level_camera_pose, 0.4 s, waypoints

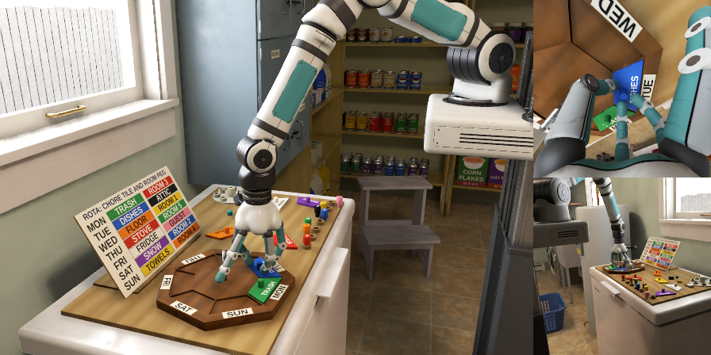R -23 516 926, 0 100 0, 90 0 -43, 28, tips 0 -22 147, 109 -35 132, 13 18 147, -13 18 147, -109 -36 133. Base. Camera 568, 0 32 95, 100 1 0
R494629482500600500590500457028t500500500i500500500m500500500r500500500l500500500 B500500500

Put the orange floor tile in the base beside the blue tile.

R492595486500600500566500425027i503499497m499499500r500501500l497499497
